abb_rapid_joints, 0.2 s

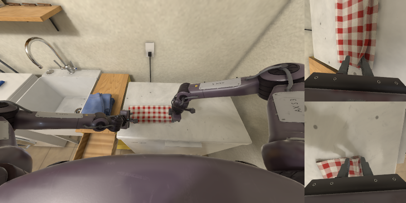R joints 89 33 -125 101 -54 -7 -110, 425 -145 881, 0 3 -100, -100 7 0, 30. L joints 71 55 -123 116 -5 -44 19, 440 152 882, 57 -18 -80, -81 6 -59, 30. Torso joints 844. Base. Head 0 56. Camera 127 0 1542, 56 0 -83, 0 -100 0
T_ROB_R: MoveAbsJ [89.0,32.6,-124.6,100.6,-53.5,-6.5,-109.9], vmax, fine, tool0;
T_ROB_R: g_MoveTo 30.5;
T_ROB_L: MoveAbsJ [70.8,55.2,-122.8,116.2,-5.2,-44.1,19.2], vmax, fine, tool0;
T_ROB_L: g_MoveTo 29.9;
Set_torso [843.8];
Set_base [0.0,0.0,0.0];
Set_head [0.0,56.0];

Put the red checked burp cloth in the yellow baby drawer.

T_ROB_R: MoveAbsJ [89.9,33.5,-124.3,102.8,-54.3,-7.0,-108.9], vmax, fine, tool0;
T_ROB_L: MoveAbsJ [71.2,57.3,-123.3,119.1,-4.5,-45.3,17.9], vmax, fine, tool0;
